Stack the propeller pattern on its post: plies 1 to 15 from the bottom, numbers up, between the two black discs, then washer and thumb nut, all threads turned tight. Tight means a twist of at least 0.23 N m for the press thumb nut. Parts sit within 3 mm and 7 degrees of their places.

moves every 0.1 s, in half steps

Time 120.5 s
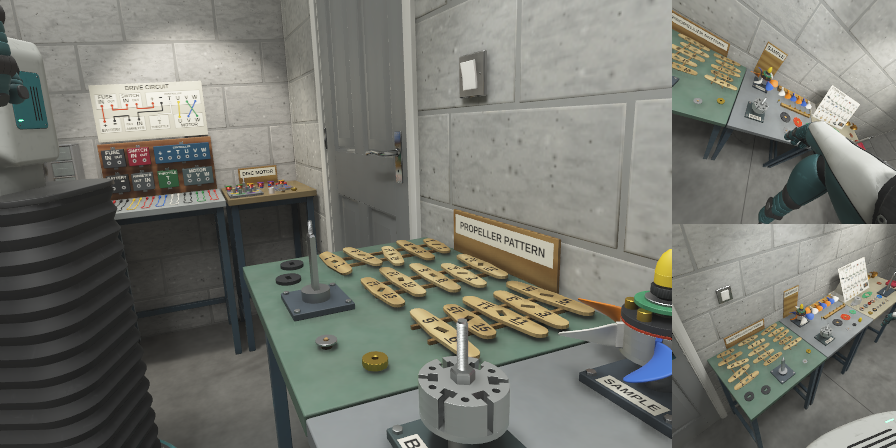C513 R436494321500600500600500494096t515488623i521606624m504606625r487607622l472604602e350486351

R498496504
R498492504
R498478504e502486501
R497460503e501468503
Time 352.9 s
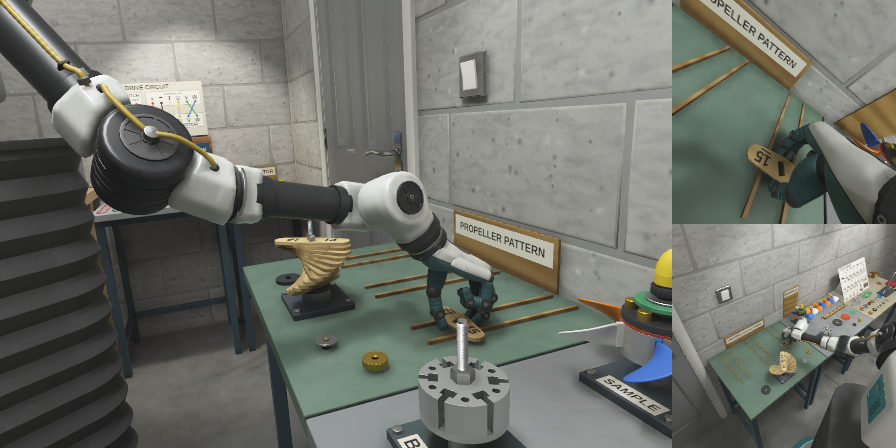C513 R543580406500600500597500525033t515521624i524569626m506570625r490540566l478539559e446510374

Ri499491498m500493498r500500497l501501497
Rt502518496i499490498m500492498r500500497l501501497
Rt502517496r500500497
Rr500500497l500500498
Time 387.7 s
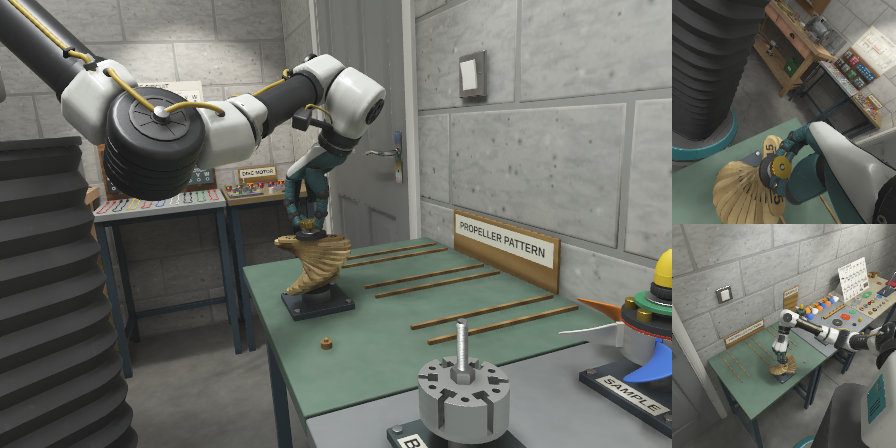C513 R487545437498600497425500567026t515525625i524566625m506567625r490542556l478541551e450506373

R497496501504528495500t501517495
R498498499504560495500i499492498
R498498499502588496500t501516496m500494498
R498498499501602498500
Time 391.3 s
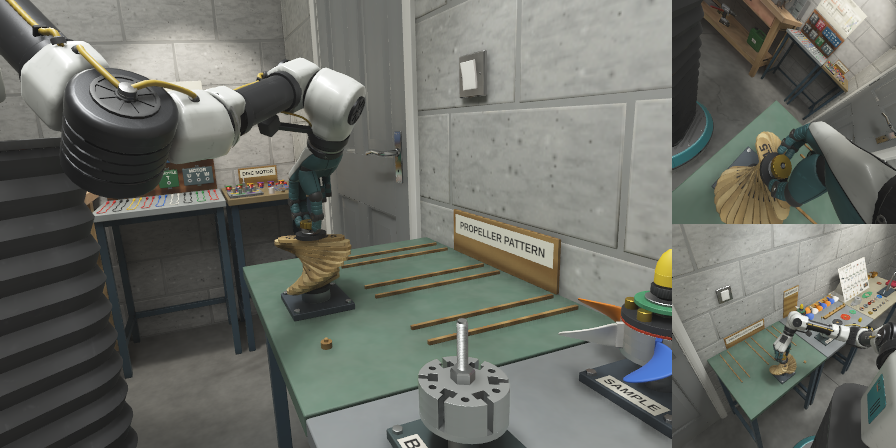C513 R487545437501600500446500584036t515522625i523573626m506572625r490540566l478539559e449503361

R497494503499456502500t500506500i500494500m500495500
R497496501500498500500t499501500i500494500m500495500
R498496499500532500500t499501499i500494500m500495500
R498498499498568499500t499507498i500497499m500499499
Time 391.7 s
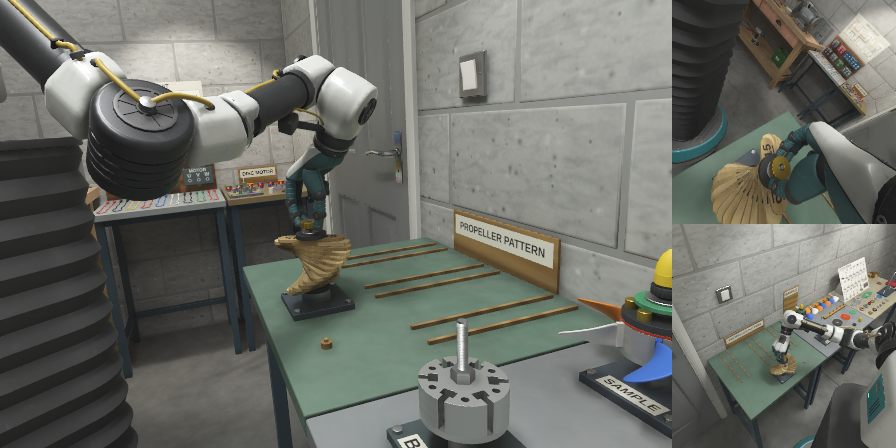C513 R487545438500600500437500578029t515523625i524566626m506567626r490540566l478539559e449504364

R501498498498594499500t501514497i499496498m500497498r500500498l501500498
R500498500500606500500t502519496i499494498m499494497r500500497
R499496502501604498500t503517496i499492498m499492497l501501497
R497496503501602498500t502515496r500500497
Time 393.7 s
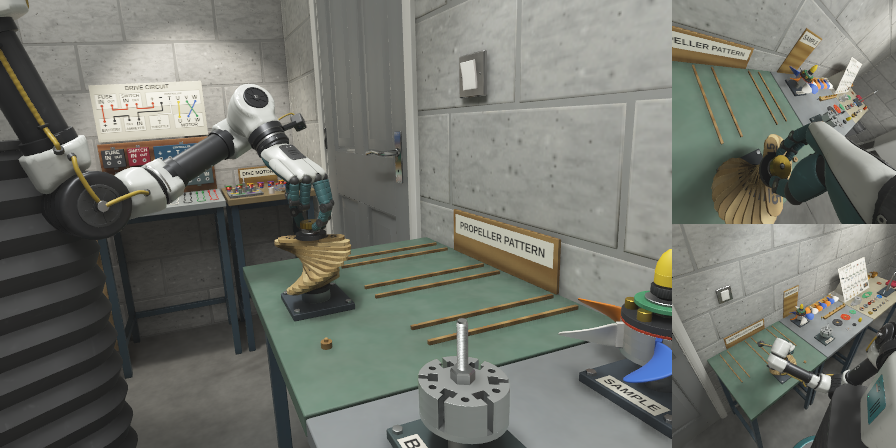C513 R487545438500600500579500438028t516525625i524568625m507568626r490543556l478542551e410526405

R498496499500496500500t500501499i500499499m500499499
R498498499500476500500t499499500i500502500m500502500
R498498499500436500500t500497500i500504500m500504500
R498496499500398500500t499496500i500504500m500505500
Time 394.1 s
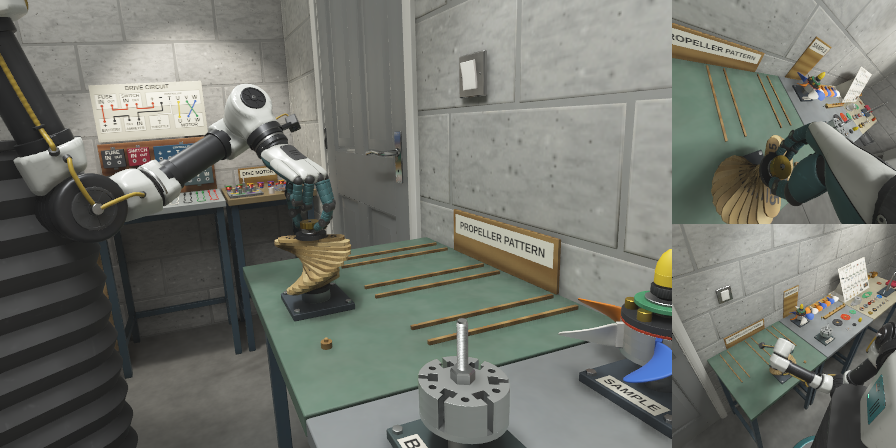C513 R487545438499600500588501453032t516523625i524569625m507570625r490543556l478542551e409527401

R496496498500380500500m500503500
R498496499501376498500r500499502l500499501
R497496501503376499500i500501500r500497503
R497496503503378499500r500498506l501498505
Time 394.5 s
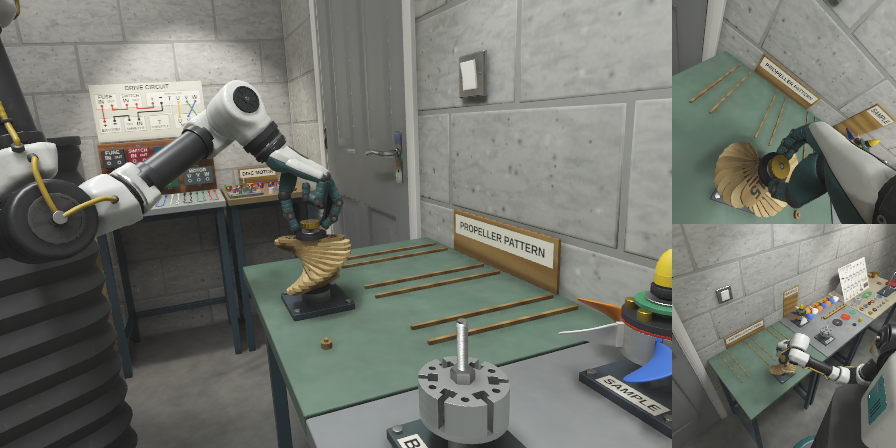C513 R487545437500600499598500521038t515520625i524572625m507573625r490542557l478541551e413526376

R497496503502382501500r500499504l501499504
R497498503502386501500r500500503l501498504
R497496503501390503500r500500502l501499503
R497496503501394503500r500500502
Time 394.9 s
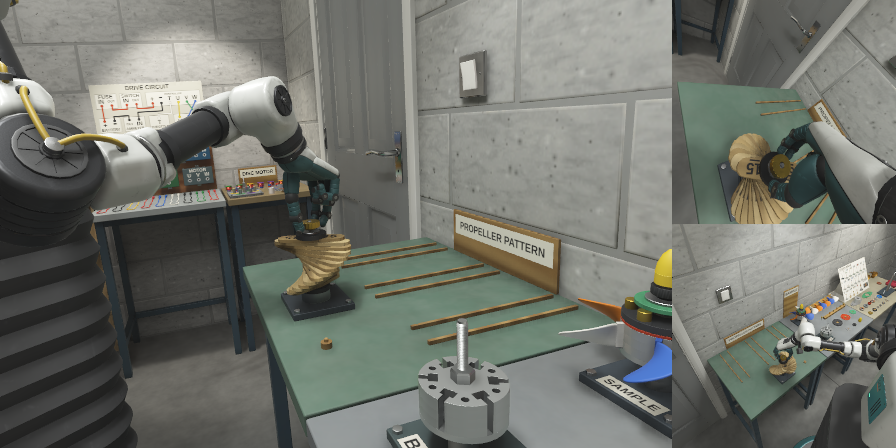C513 R487545437501600499555501584038t515520625i524573625m507573625r490540562l479539556e433509350

R498496504501398503500r500500502l500500502
R501496503502400501500r500500502
R501496503502398501500r500500502l500500501
R499496502502394501500r500500502l500500501
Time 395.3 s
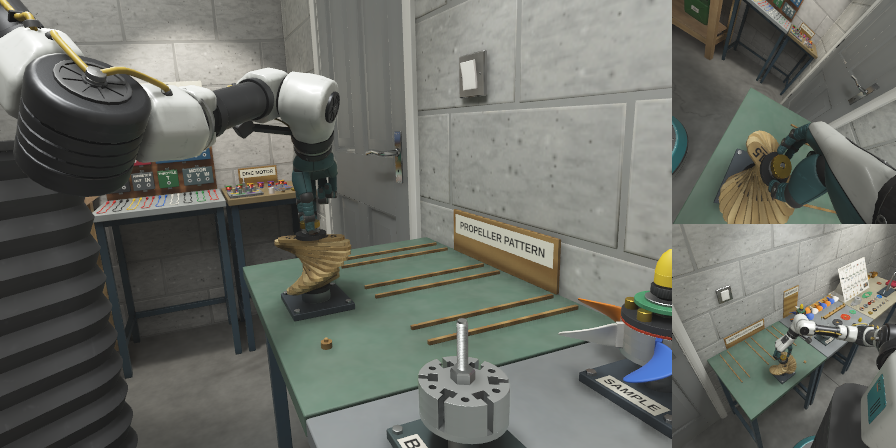C513 R487546437501600499481501598038t515520625i524573625m507573625r490540565l479539559e446500351

R497494503501394503500t500505500i500496500m500495500
R496494505501416503500t500506500
R498496504502450501500i500496500m500495500
R497498501500490500500t499500500i500496500m500495500
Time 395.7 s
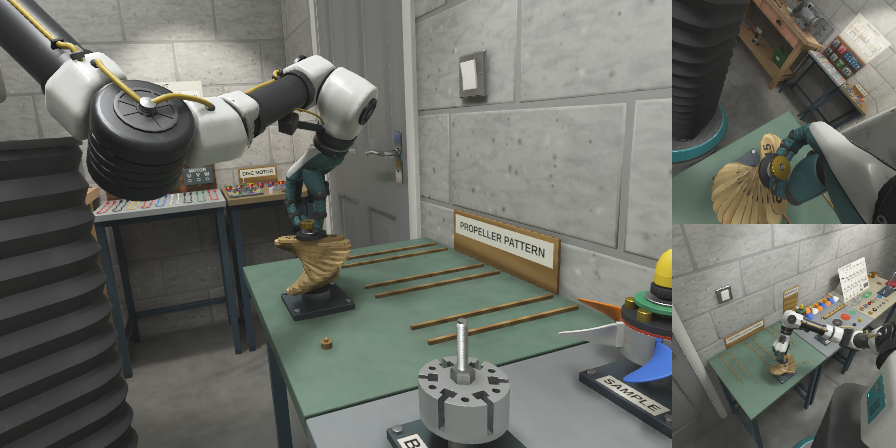C513 R487545438500600500432500574030t516523625i524569625m507568625r490540566l479539559e450505367

R498496499500524500500t499500500i500496500m500495500
R498496499498562499500i500495500m500500499
R499498497498590499500t500504499i500499500m500498499
R499498497498604499500t501510498i499498499m499495498r500500499l500501499
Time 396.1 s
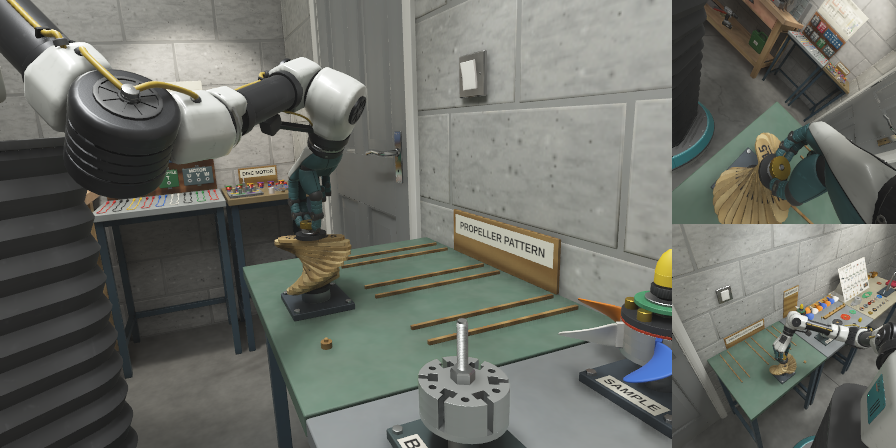C513 R487545437500600499460501591030t514523625i524567626m507568626r490540566l479539559e448502357

R498498499500604500500t502514497i499495498m499491498r500500497l501500497
R499498502500602500500t502514497i498492498m499489497l501501497
R499498502501604498500r500500497
R499498502501608498500r500500497l501501498
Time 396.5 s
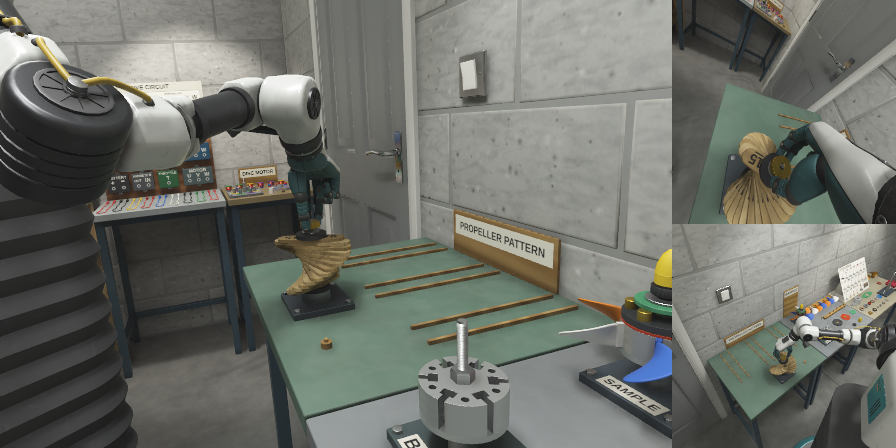C513 R487545437499600499526501596027t515525624i524567625m506567626r490540563l479539556e439504347

R497498501501610498500t500513497l500500498
R499498502500612500500r500500497l500500498
R500498500498614499500
R500498500498616499500r500501497l500501498
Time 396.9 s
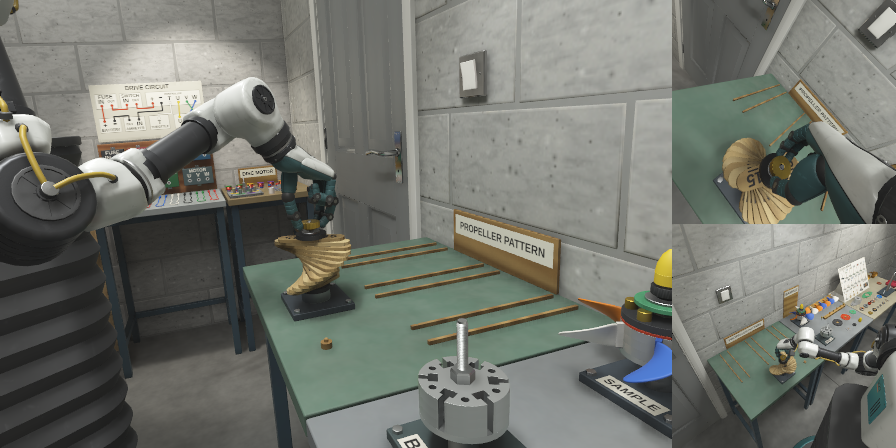C513 R487545438499600501579500561027t515525624i523567625m506567626r490540560l479540554e419522365

R498498499496618500500t499511497i499494498m500492497l500501498
R498498499496620500500t499510497m500493497r500501498l500501498
R498498499497622501500t499511497m500492497r499501498
R498498499498622499500t499512497
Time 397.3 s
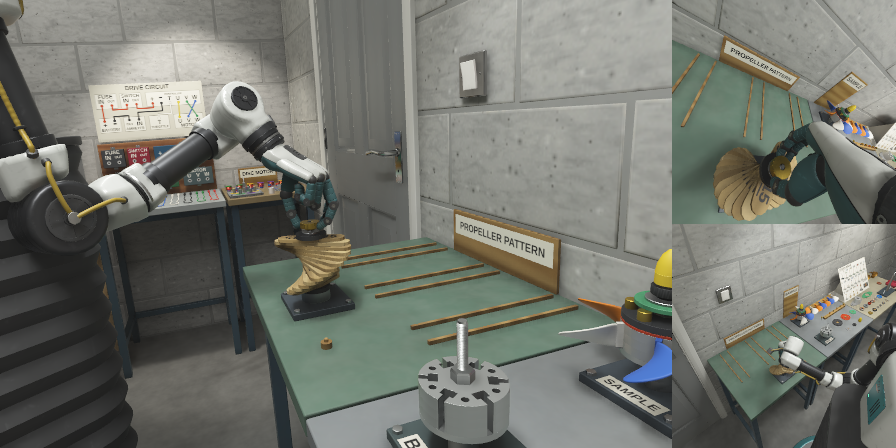C513 R487545438499600501597501477027t515525624i523567625m506567626r490541557l478541552e408528394

R498496499498594499500t500506499i500497500m500496499r500501500
R496498500496544498500t501500500i500501500m500500501r501499501l500500501
R496498498498480499500t501497500i500503500m500502500
R496498498500424500500t501496500i500505500m500504500
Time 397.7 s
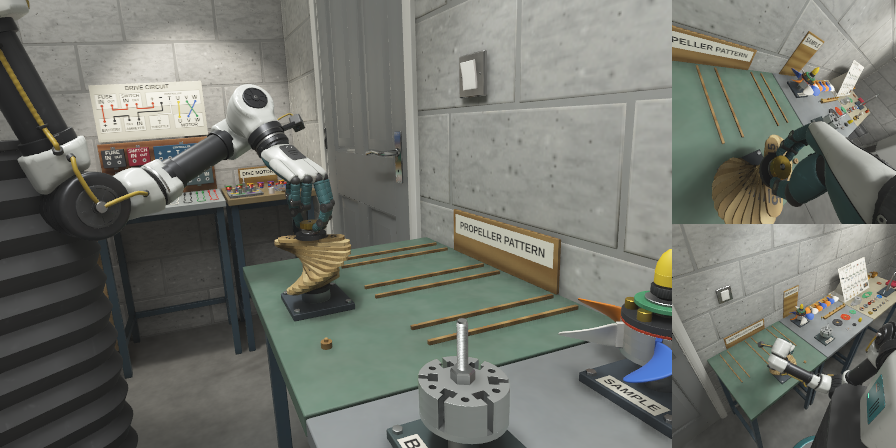C513 R487545438500600500583500444030t515524624i524568625m506569626r491541558l478541552e409526403

R498498499500388500500t500496500m500504499
R498496499500376500500
R500496500500376500500t500499500i500501500m500503500r500499502l500500502
R499496502503378499500i500501500m500501500r499501505
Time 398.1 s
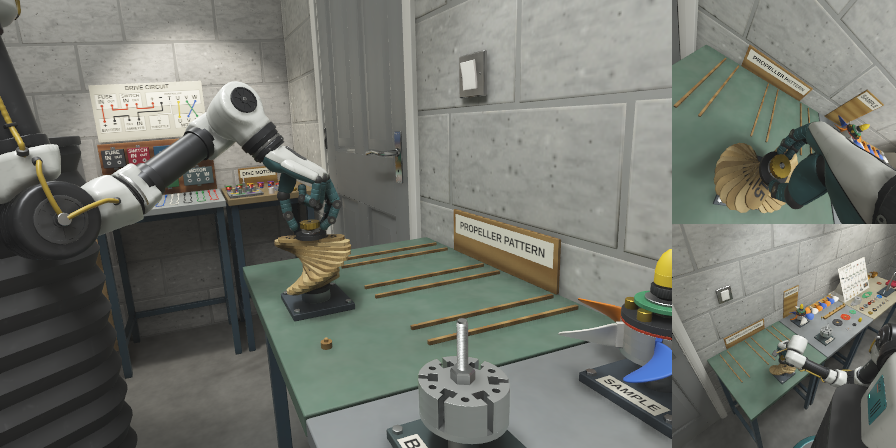C513 R487546437499600499599501517037t515520624i524572625m506573626r491540558l478541553e410527381

R499496502503380499500r499501505l501498503
R497494503502384501500r499500503l501498503
R497494503502386501500r500499503l500500503
R497494503502392501500r500499503l500500503
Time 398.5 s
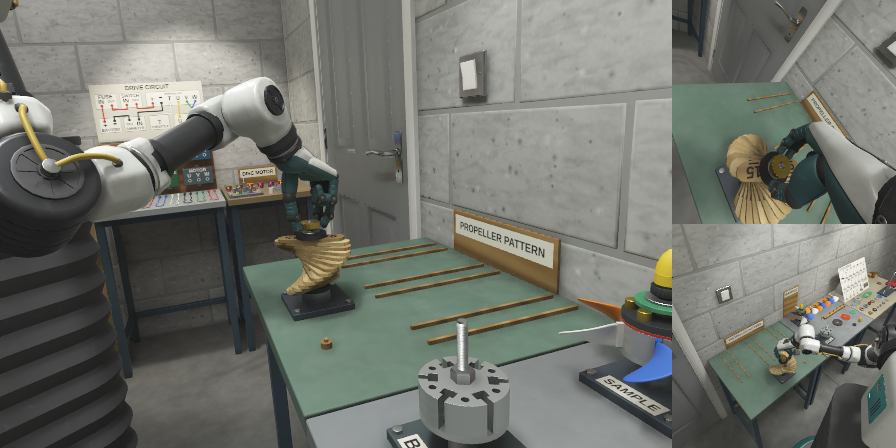C513 R487546437500600499565501576038t515520624i524573625m506573626r490541563l479539556e429513353

R498496504502394501500r500500502
R500496504502398501500r500500501
R501496503501400503500r500500501l500500501
R501494503502398501500
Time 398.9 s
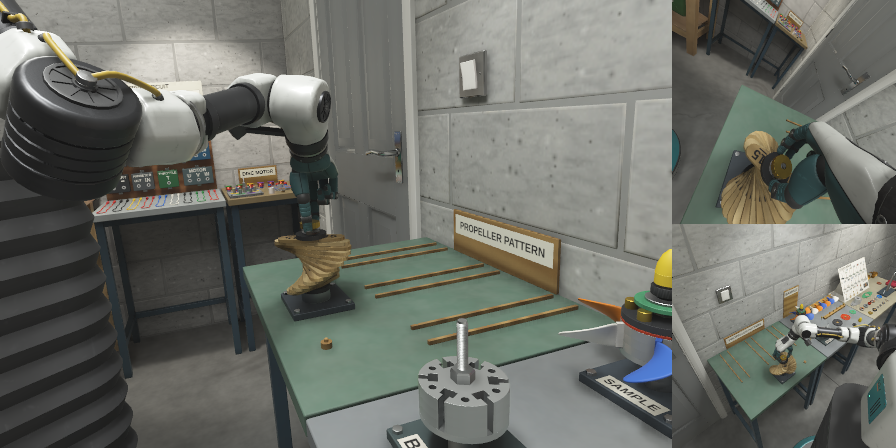C513 R487546437501600499493501600038t515520624i524573625m506573626r490540566l479539559e444501349

R498494504502392501500
R498494504502398501500t500505500i500495500m500494500
R498494504501426503500
R499494502499464502500i500495500m500494500
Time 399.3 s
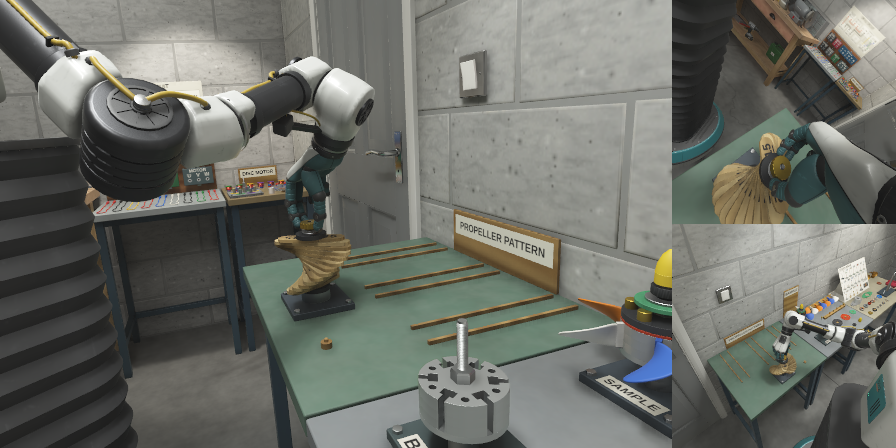C513 R487545438501600500435500576031t515523624i524569625m506569626r490540566l478539559e449505366

R497496501500502500500t500499500i500495500m500494500
R498496499500534500500i500495500m500497500
R499498497500570500500t500504500i499499500m500498499
R499498497498596499500t500510499i499497499m500496498r500501498l501500498
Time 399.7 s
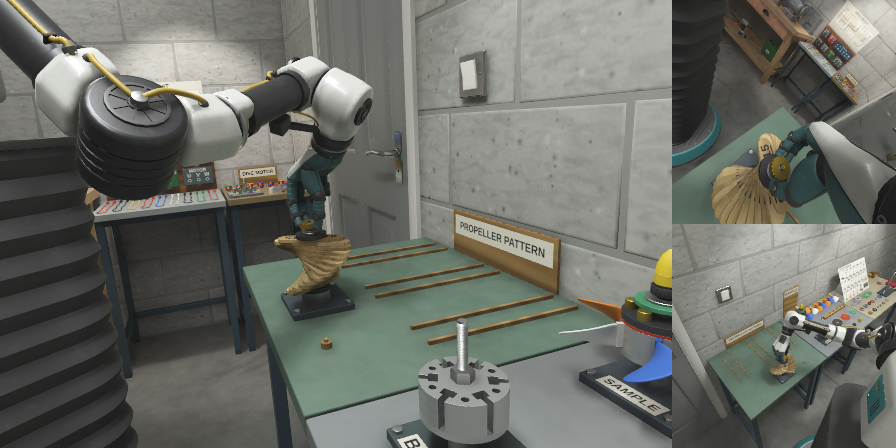C513 R487545438500600500449500586029t515522624i524566626m506567626r490540566l478539559e449503360

R499498497498606499500t501515497i499494498m500493497r500500497
R498498499500604500500i499492498m500491497r500500497l501500497
R499498502500602500500t502511497m500490496r500500497
R499498502501606498500r500500497l501500498
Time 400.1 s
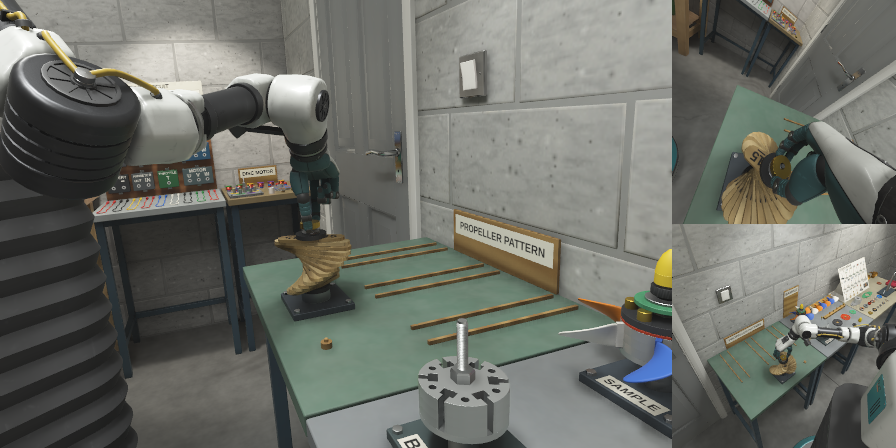C513 R487545437499600499514501599027t515525624i524567626m506568626r490540563l479539556e442502347

R497498501501608498500r500500497l500500498
R497496501501610498500t501512497m500492497r500500497l500500498
R497496501498612499500
R499496502498616499500r500501497l500501498
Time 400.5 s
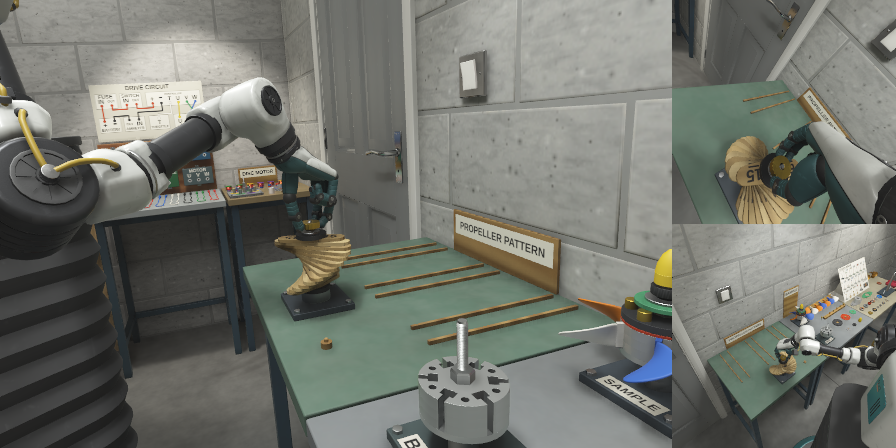C513 R487545437499600501576500565027t515525624i524567626m506567625r490540560l479540554e423519360

R497498501498618499500
R497498501498620499500
R498498499497622501500r500501498l500501498
R497496501497624501500
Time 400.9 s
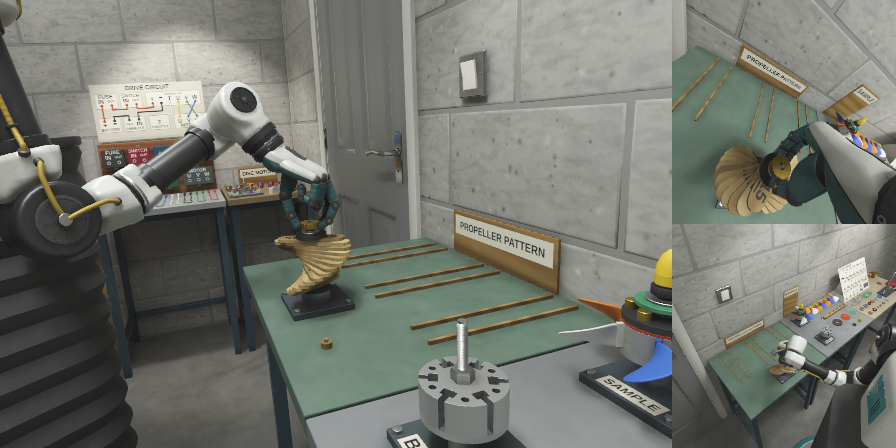C513 R487545437500600501600500501027t515525624i524566626m506567625r490541558l479541552e408528389

R497496501497618501500
R497496501496582498500r499502499
R497496501498538499500
hold
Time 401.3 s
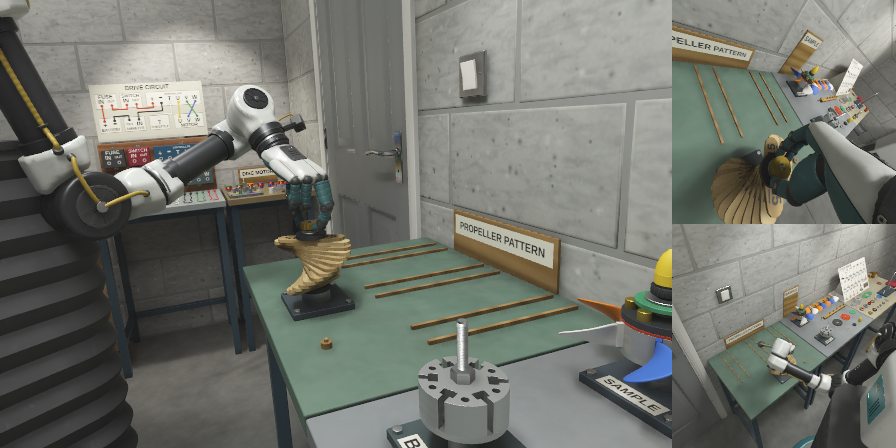C513 R487546437500600500579500439027t515525624i524566626m506567625r490543556l478541551e410526404

hold
R496496500500496500500t502510498i499495498m500494498
R497498501500486500500t500504499i500498499m500498499
R497498501500448500500t500499500i500501500m500501500
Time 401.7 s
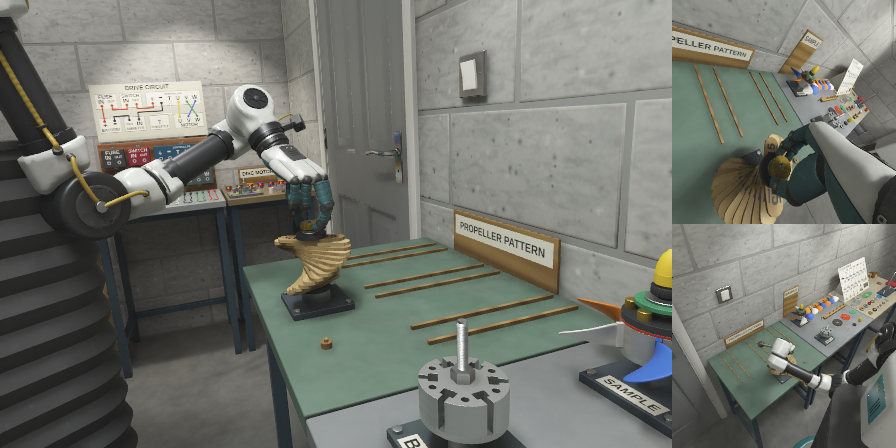C513 R487546437500600500581500441028t515525624i524567625m506567625r490543556l478541551e410526404

R497496501500408500500t499497500i500503500m500503500
R496496498500382500500t500495500i500505500m500505500
R498496499500376500500
R498496499501376498500t500499500i500504500m500503500r500499502l500499501
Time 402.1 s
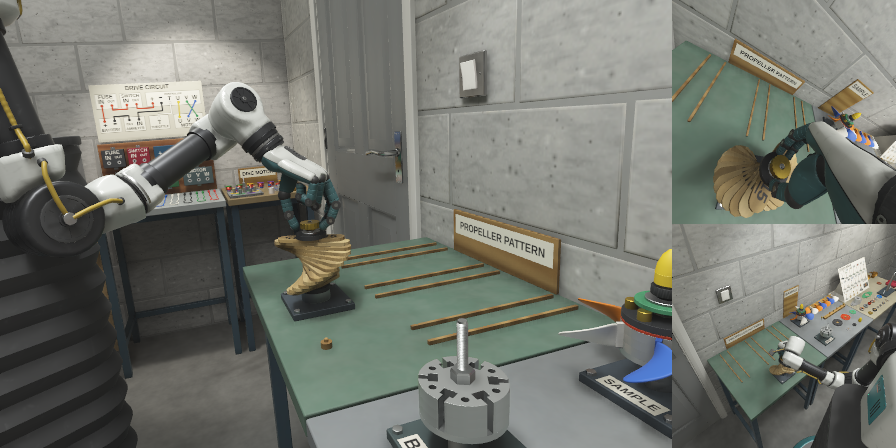C513 R487546437499600500600501495035t515521624i524571625m506571625r490543556l478541551e409528386

R499496502503380499500r500498504l500499503
R497498501502384501500r501497505l501497504
R497498503502386501500r500499506l501499505
R497496503502390501500
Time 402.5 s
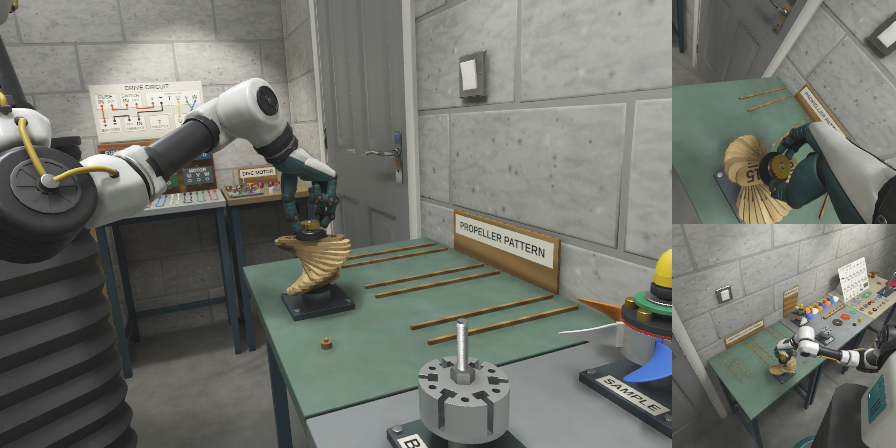C513 R487546437500600499566500575038t515521624i524574625m506573626r490540561l479539555e426516356

R497496501501394503500i499500500r500500504l501500503
R499496502501396503500l500500502
R501496503502400501500r500500502l500500502
R501496503502400501500
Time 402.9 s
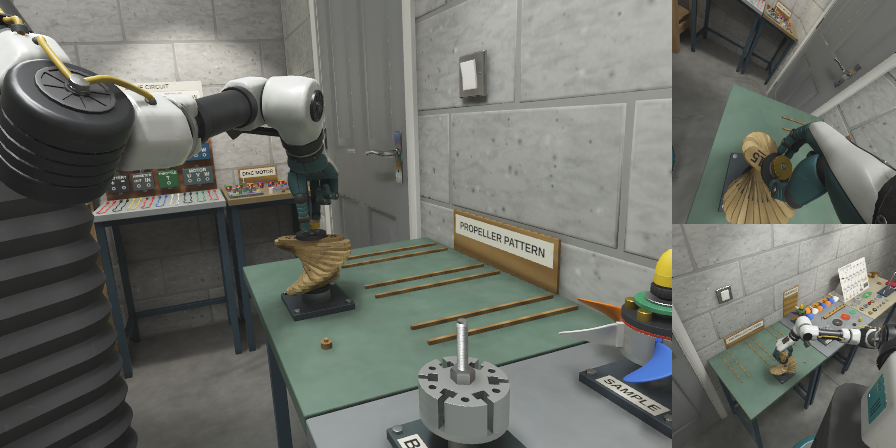C513 R487546437500600499503501600038t515521624i523574625m506573626r490540565l478539558e443501348

R502496501500396500500r500500501
R501496503500392500500i500499500m500498500
R498496504502408501500t500504500i500495500m500494500
R497496503501438503500
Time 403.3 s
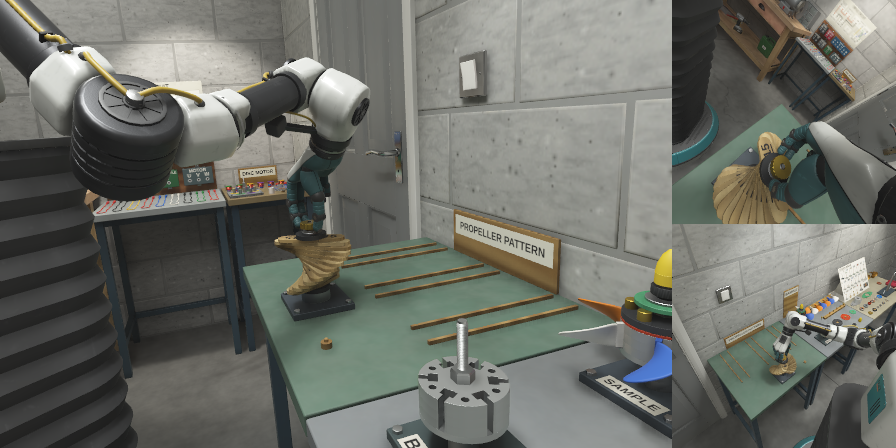C513 R487546437501600500445501584037t515521624i523573625m506572626r490540566l478539559e449504363

R498496499499478502500t500504500i500495500m500494500
R498496499497514501500t500499500i500495500m500494500
R498498499498552499500i500495500m500499500
R498498499498584499500i500498500
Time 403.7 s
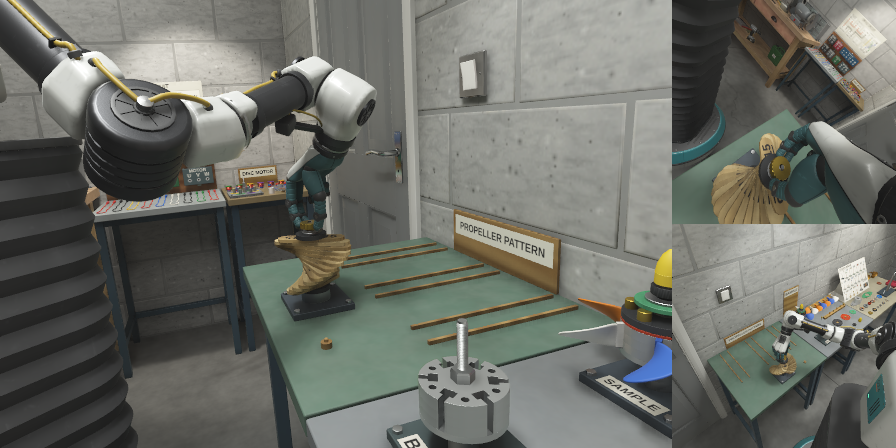C513 R487546438500600500442500581030t515522624i524567626m507567626r490540566l478539559e449504363

R499498497500602500500t500506499i500498499m500496498
R501498498500606500500t501512498i499496498m499492497r500500497l500500498
R500498500501602498500t501515497i499493498m499490496l501500497
R499498502501602498500m499489496r500500497
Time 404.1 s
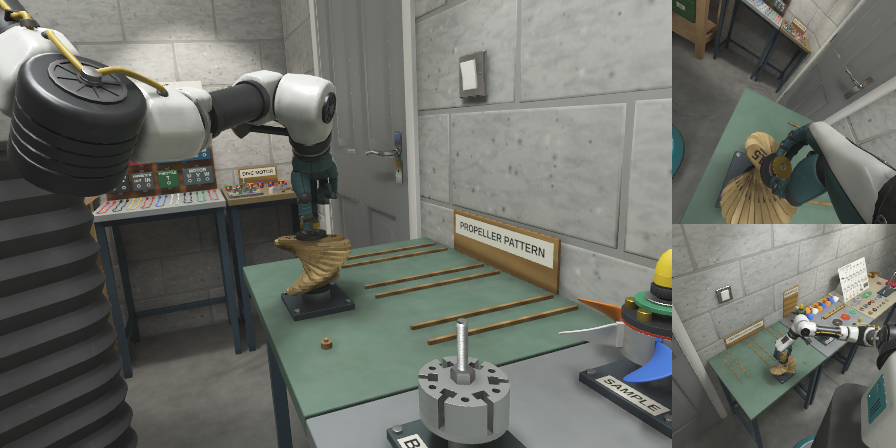C513 R487546437499600499505501600027t515525624i524567625m506568626r490540564l479539557e443501348

R499496502501606498500r500500497l501501498
R500496500498608499500r500500497l501501498
R500498500498610499500t500510498i499494499m500491497r500500497l500500498
R500498500498614499500t499509498r500500497l500500498
